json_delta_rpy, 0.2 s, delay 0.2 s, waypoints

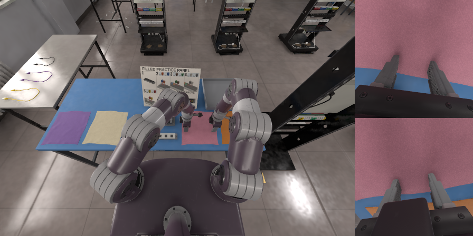R 447 -258 13, 0 0 -100, 100 0 0, 56. L 450 -62 14, 1 0 -100, -100 1 -1, 57. Base. Camera 8 -1 855, 52 0 -85, 0 -100 0

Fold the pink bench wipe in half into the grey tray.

{"right": {"position": {"x": 0.5, "y": 0.4, "z": -4.5}, "rotation": {"roll": 0.2, "pitch": 0.4, "yaw": -0.3}, "grip": 0.60}, "left": {"position": {"x": -0.6, "y": 0.4, "z": -3.0}, "rotation": {"roll": 0.2, "pitch": 0.2, "yaw": 0.2}, "grip": 0.57}}
